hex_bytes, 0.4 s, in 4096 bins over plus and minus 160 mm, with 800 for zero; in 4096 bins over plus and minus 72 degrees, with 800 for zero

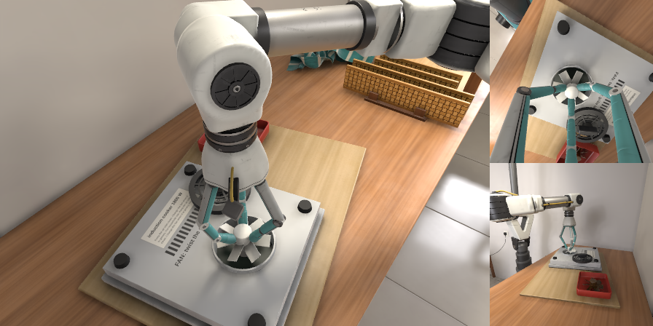R -30 461 293, 0 100 0, -87 0 49, 23, tips 0 -17 198, 16 10 199, -16 9 199. Camera 553, -4 72 69, 100 6 0

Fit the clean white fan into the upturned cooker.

7F47FE826800800800F4080080080080080080080D80C7FD
